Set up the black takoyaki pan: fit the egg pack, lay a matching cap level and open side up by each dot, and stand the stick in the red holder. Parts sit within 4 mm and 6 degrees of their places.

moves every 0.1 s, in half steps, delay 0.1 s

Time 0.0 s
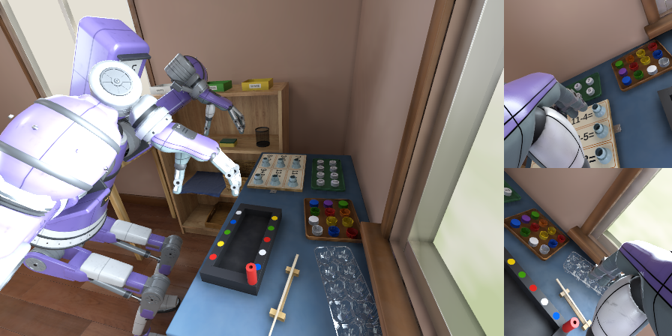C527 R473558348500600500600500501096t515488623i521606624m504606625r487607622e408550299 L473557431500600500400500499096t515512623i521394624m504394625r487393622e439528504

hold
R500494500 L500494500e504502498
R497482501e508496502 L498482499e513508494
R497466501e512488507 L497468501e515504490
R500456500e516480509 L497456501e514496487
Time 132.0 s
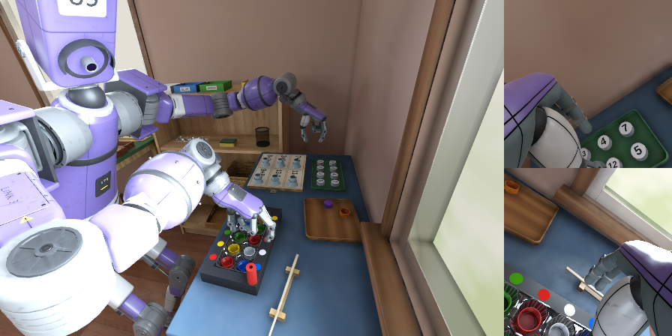C527 R494597355500600500593500464075t515505624i523594626m506594625r490540566e444550293 L553576449500600500404500526023t515479624i515427626m506457574r490460566e465548488

R582508425500508500500t500513500i500489500m500488500e486490480
R571520437501508498500t500512500i500489500m500488500e492500491
R556534451501508498500t500510500i500489500m500488500
R537542468501506498500t500508500i500488500m500488500
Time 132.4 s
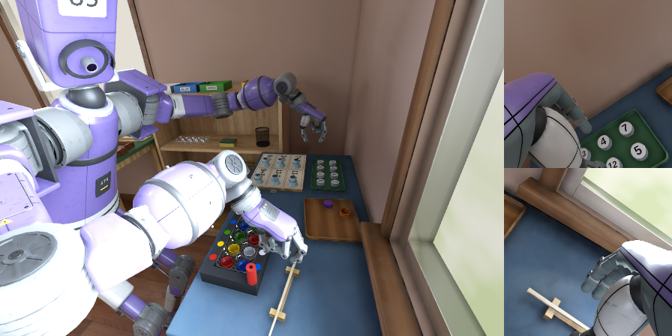C527 R509601340500600500591500459044t515520624i523579626m506579625r490540566e441547290 L553577449500600500404500526023t515479624i515427626m506457574r490460566e465548488

R518538485t500508500i500488500m500488500
R505526496498502499500t500499500i500499500m500499500
Rt501505499i500497499m500497499r500501498
Rt500502500i500495500m500495500r500500501
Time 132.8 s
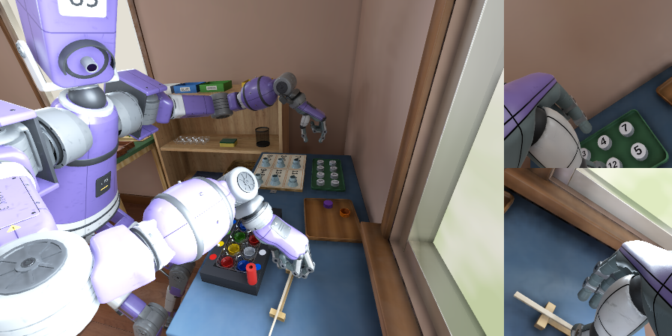C527 R513607337500600500590500457028t515526624i523570626m506569625r490540566e441551290 L553576449500600500404500526023t515479624i515427626m506457574r490460566e465548488

R500500500i500495500m500495500r500500501
Rt500501500i500496500m500496500
R500504500t500504499r500500499
R500516500t500501500m500499500r499500500
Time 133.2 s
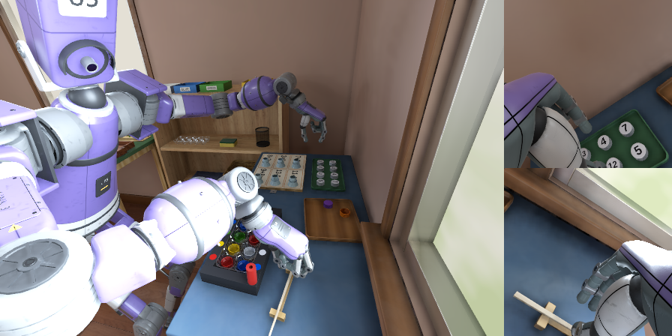C527 R513607337500600500590500457020t515529624i524564625m506564625r490540566e441551290 L553576449500600500404500526023t515479624i515427626m506457574r490460566e465548488

R499528502t500501500i500498500m500499500r500500499
R499536502t500504499i500496499m500497499r500500497
R502534501500502500500t500499500i501500500m500501500r500500501
R500532500i500501500m500501500r500500501
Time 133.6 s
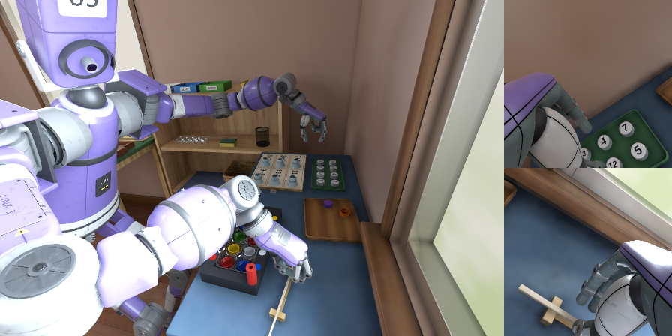C527 R513613337500600500590500456014t515533623i524561625m506562625r490540564e441553291 L553576449500600500404500526023t515479624i515427626m506457574r490460566e465548488

R500524500t500497501
Re500500500
R500504500
hold
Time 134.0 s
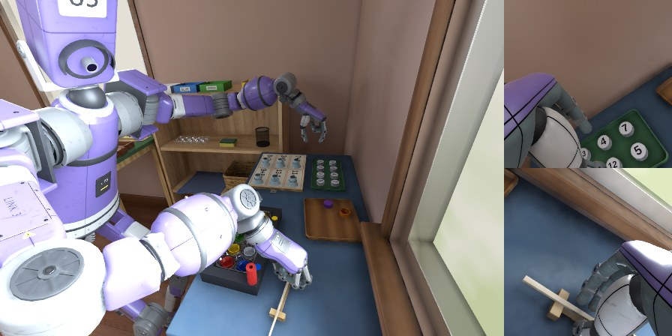C527 R513617337500600500590500456018t515530624i524563625m506563625r490540566e441556292 L553576449500600500404500526023t515479624i515427626m506457574r490460566e465548488

hold
Rt500503500i500497500m500497500 Lt500496500i499505499
Rt500505500i500496500m500496500 Lt500495500i499507499
Rt500505500i500496500m500496500 Lt500495500
Rt500504500i500496500m500496500 Lt500495500i500505500
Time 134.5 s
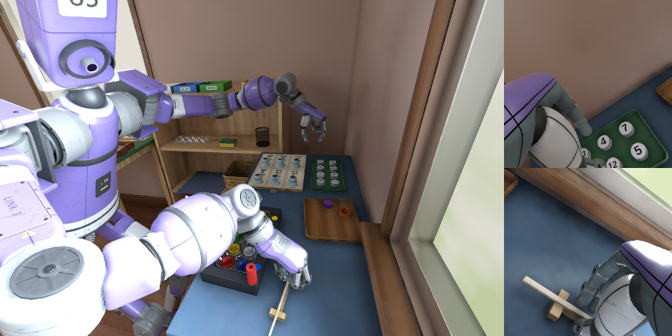C527 R513617337500600500590500456012t515533624i524560625m506560625r490540566e441555292 L553576449500600500404500526016t515476624i515432625m506457574r490460566e465548488

Rt500504500i500496500m500496500 Lt500496500i501504500
Rt500504500i500495500m500496500 Lt500495500i501504500
Rt500504500i500495500m500495500 Lt500495500i501505500
Rt500501500m500495500 Lt500495500i500504500
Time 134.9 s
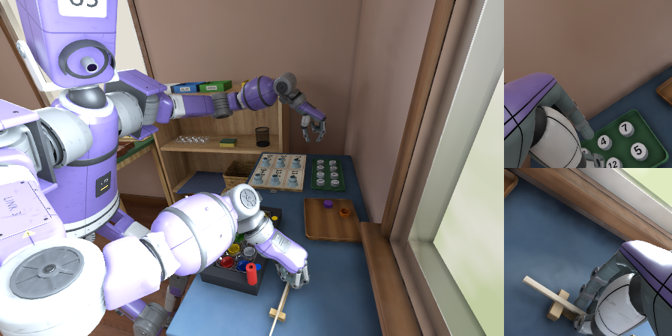C527 R513617337500600500590500456004t515537625i524555626m506556625r490540566e441555292 L553576449500600500404500526009t515470625i516436625m506457574r490460566e465548488

Rt500502499i500499499m500500499 Lt500495500i500504500
Rt500507498i499498499m500499499r500500499 Lt500495500i500504500
Rt501510497i499498499r500500497 Lt499496500i500504500
Ri499497499m500497499 Lt500496499i500504499
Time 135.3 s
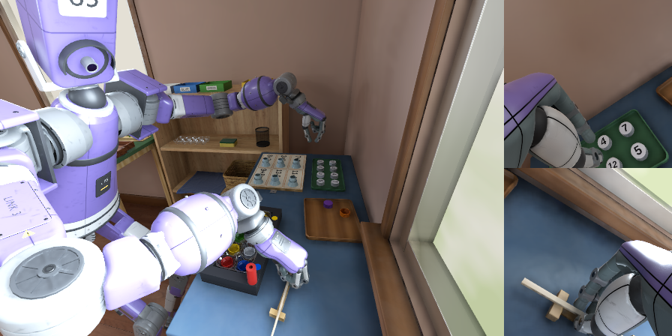C527 R513617337500600500590500456003t515538624i524555625m506555625r490540565e441555292 L553576449500600500404500526000t515464625i516442625m506457574r490460566e465548488

Rt501507498i499495499m500496498r500500497 Lt500498500i500502500
Rr500500497 Lt500497499i500503499
R500496500 L498498496t501494498i501506498m500500497r500500497
R500476500i499496498r500500497 L487496479500502500500t500501500i500500501m500500501r500500501
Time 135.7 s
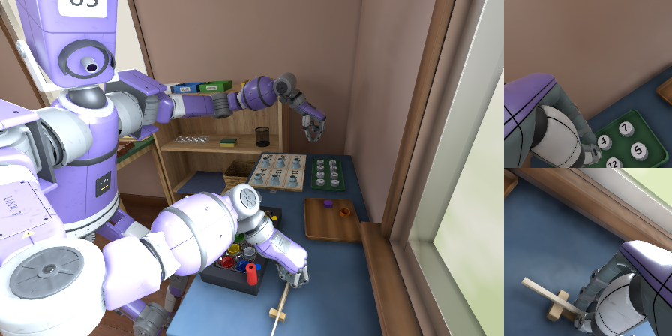C527 R513617337500600500590500456002t515538624i524554626m507555625r490540561e441555292 L553576449500600500404500526000t515461624i516445625m506457574r490460566e465548488

R498454499504500498500 L471494458m500500501r500500501
R495436497517500491500 L455490435499504497500i500498501
R491430492531502483500r500501499e459480451 L443488419499506497500
R487428490541504477500e440484440 L438486411499506497500
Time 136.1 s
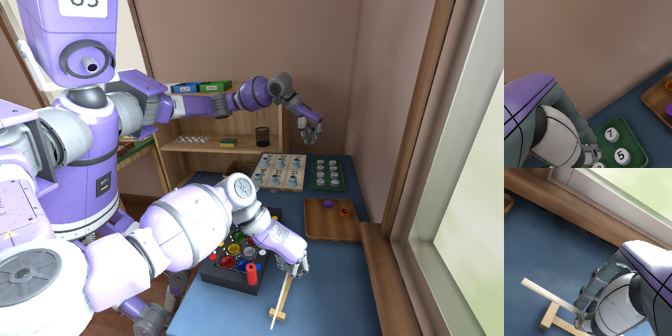C527 R512607337504600508590500456002t515538624i524554625m507555625r490540559e439553289 L546575439501600499404501528000t515462624i516445626m506457574r490460566e465548489

R485428489547504474500e430492441 L438488411498506499500
R483430490550504473500r500501499e422496443 L440488412498506499500
R479432488550504473500 L441488410498506499500
R476434486549504471500 L439486409499506497500
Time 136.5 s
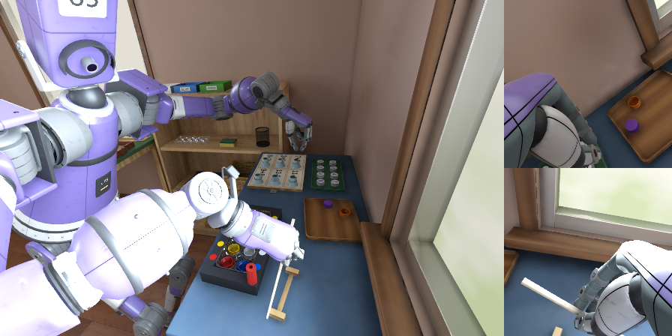C527 R510591336523589538588498452002t515538624i524554625m507555625r490542558e425550277 L533572421503600499405503532000t515462624i516445626m506457574r490460566e466549487

R470440485549504471500 L437486408498506499500e531504462
R461446484550504473500 L440486412498506499500
R454452483550502473500 L442486413500506500500
R448456482551504472500 L439488409501506498500
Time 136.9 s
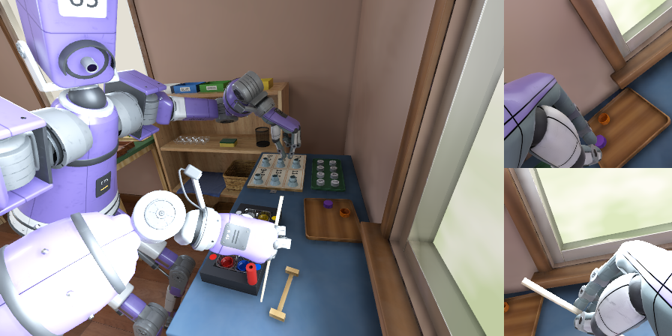C527 R504578334541564565586497449002t515538624i524554625m507555625r490542557e407551269 L520569402505600498407505536000t515462624i516445626m506457574r490460566e472551480

R444462481548504472500 L442488413499506497500
R447470483542502476500 L449488424498506499500
R454476487537502480500e431506499 L455490437
R459482490533502482500e441514505 L460490442498504499500
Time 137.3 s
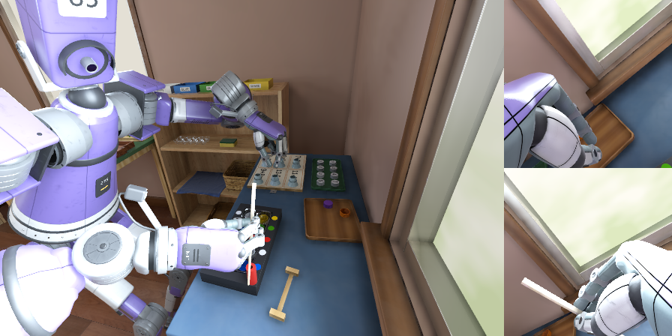C527 R493569331552532579584498446002t515538624i524554625m507555625r490542557e387551266 L508567385506600497408506540000t515462624i516445626m506457574r490460566e479553467

R465486493531502483500e447528511 L456492436499504497500e523492440
R469492494528502484500e449552521 L451490428499506497500e527476437
R478500494526502487500e453574533 L449488424e528452435
R487512495522502490500e460584542 L447488421500506500500e527446430
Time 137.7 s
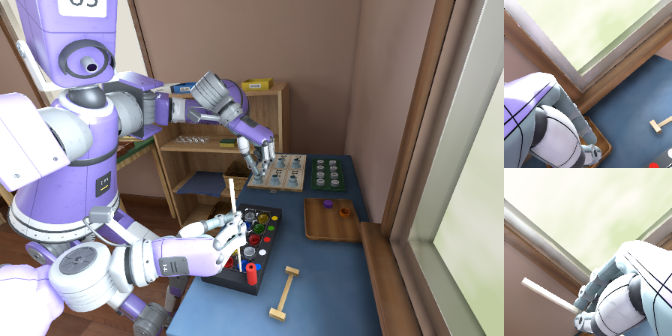C527 R486566330555509583583499445002t515538624i524554625m507555625r490542557e376557268 L499565372507600496410508543000t515462624i516445626m506457574r490460566e484551454

R496514495514502492500e476564534 L454490432e519448439
R499510497 L466494450498504499500e512456456
R501502498 L481494473e506468478
hold
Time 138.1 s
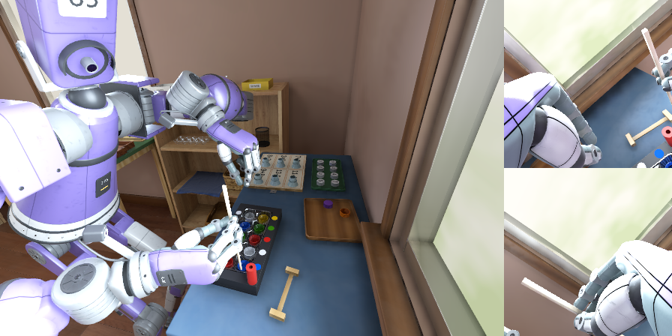C527 R485567329556500583583500444002t515538624i524554625m507555625r490542557e370569274 L490563359508600496411509545000t515462624i516445626m506457574r490460566e488540442

hold
hold
hold
R502500501 L500500500
R516502509501500503500
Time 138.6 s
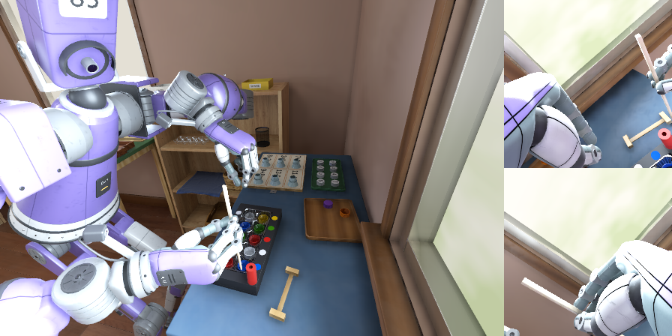C527 R485567329556500583583500444002t515538624i524554625m507555625r490542557e370569274 L490563359508600496411509545000t515462624i516445626m506457574r490460566e488538441

R528506516503500506500
R529510517e536510502
R522512510502500504500e523516509
R512508507
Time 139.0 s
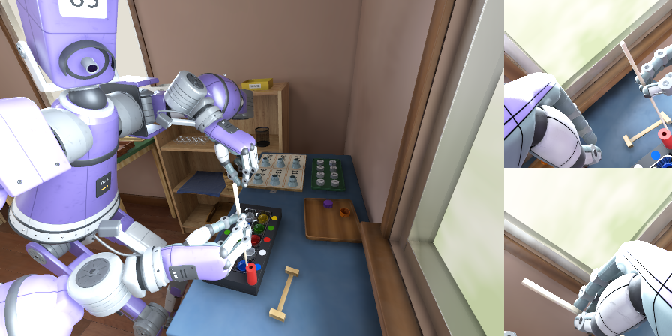C527 R489568332556500583583503444002t515538624i524554625m507555625r490542557e376569274 L490563359508600496411509545000t515462624i516445626m506457574r490460566e488538441

hold
hold
hold
R498506499
R498512499
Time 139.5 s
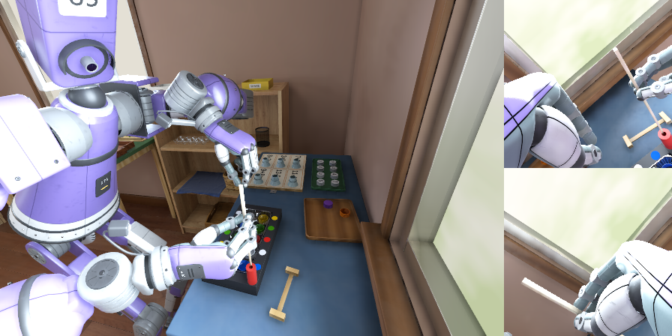C527 R491569333556500583583504444002t515538624i524554625m507555625r490542557e377571275 L490563359508600496411509545000t515462624i516445626m506457574r490460566e488538441

R500514500
R500514500t502507498i500497499m499496498r500501500e496518511
hold
hold
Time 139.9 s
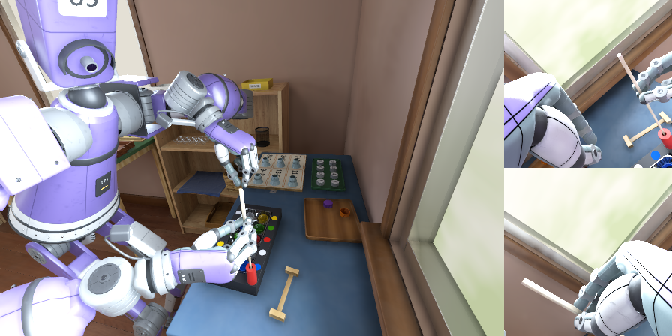C527 R491572333556500583583504444002t515538624i524554625m507555625r490542557e376573276 L490563359508600495411509545000t515462624i516445626m506457574r490460566e488538441

hold
hold
R501512503497500501500
R501524505493500500500e500516512
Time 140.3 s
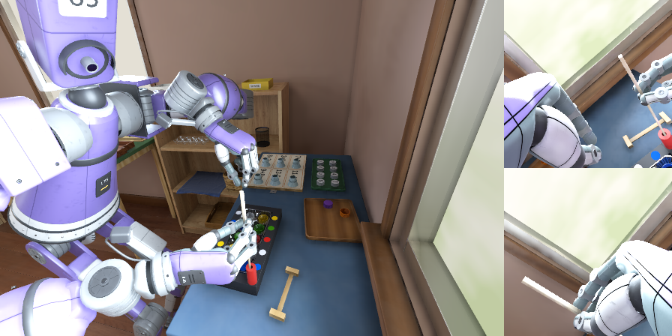C527 R491572333556500583583504444002t516538624i524554625m506555625r490543557e376574277 L490563359508600495411509545000t515462624i516445626m506457574r490460566e488538441

R502532508491500499500e498522515
R503532506490500501500e499520513
R503530506492500502500e501514510
R501526505495500501500e502510508
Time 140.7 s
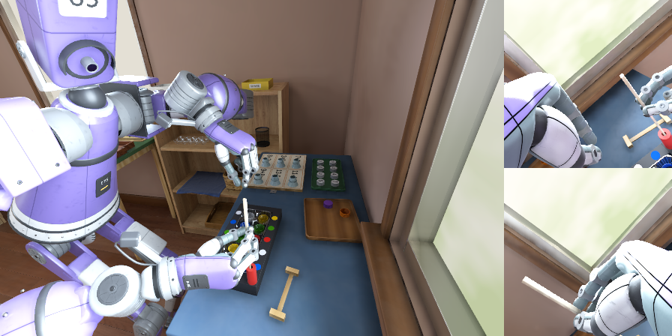C527 R491579334556506583583501444002t516538624i524554625m506555625r490543557e376578279 L490563359508600496411509545000t515462624i516445626m506457574r490460566e488538441

R501516505496500500500
hold
R500500500
hold
Rt500506498i499498499m500498499
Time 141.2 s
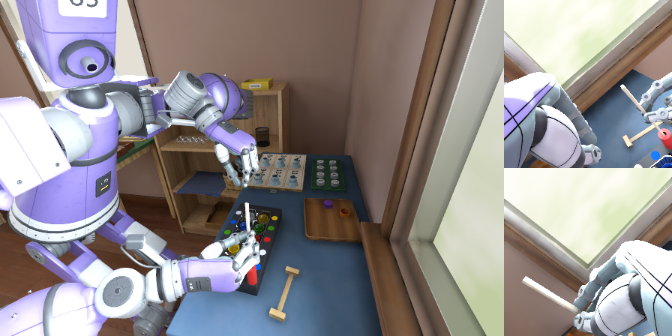C527 R491582335556508582583500444002t516538624i524554625m506555625r490543557e376579280 L490563359508600495411509545000t515462624i516445626m506457574r490460566e488538441

Rt500502500i500499500m500499500
Rt500499500i500501500m500501500
Rt500498500i500501500m500501500
Rt500498500i500502500m500502500
Rt500498500i500503500m500503500
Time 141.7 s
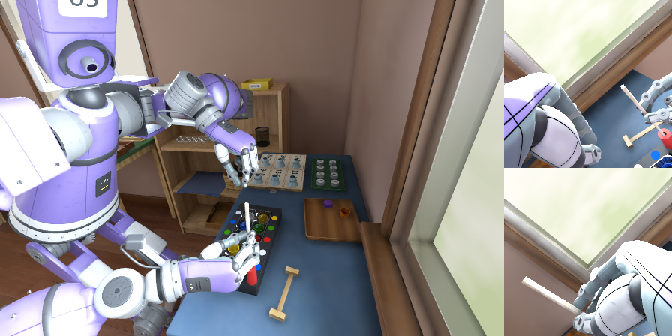C527 R491582335556508583583500444005t516536625i524556626m506556625r490543557e376579280 L490563359508600495411509545000t515462624i516445626m506457574r490460566e488538441

Rt500495500i500507500m500506500r500499501
Rt500495500r500498504
Rm500504500r500498506
Rr500499506
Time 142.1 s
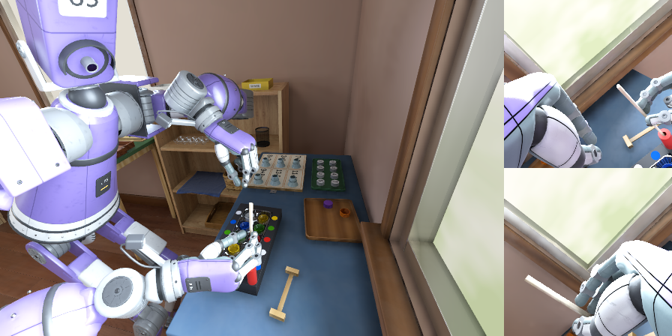C527 R491582335556508583583500444014t515532625i524562626m506561625r490542559e376579280 L490563359508600495411509545000t515462624i516445626m506457574r490460566e488538441

Rr500499504
Rr500500503
R498500496
R486504476504500498500r500500501
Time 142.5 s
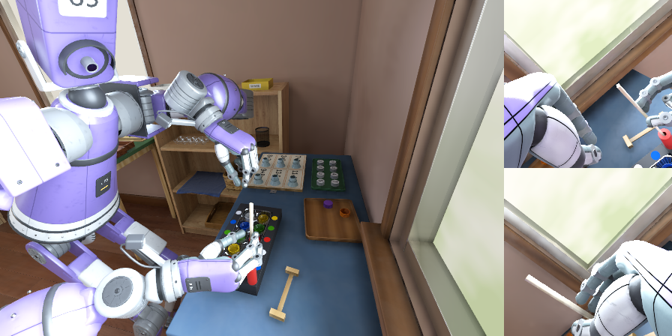C527 R491582335556508583583500444018t515531625i524563626m506563625r490540565e376579280 L490563359508600495411509545000t515462624i516445626m506457574r490460566e488538441

R470506455509500496500
R465508448510500494500
R470506455508500493500
R483504474
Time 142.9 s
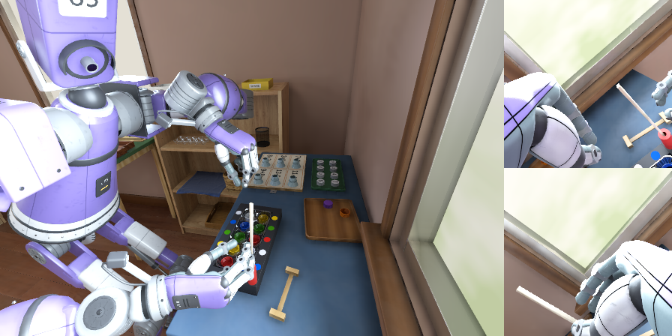C527 R487582328556503583583500444018t515531625i524563626m506563625r490540566e368579282 L490563359508600495411509545000t515462624i516445626m506457574r490460566e488538441

hold
hold
hold
hold
L514500476502508504500
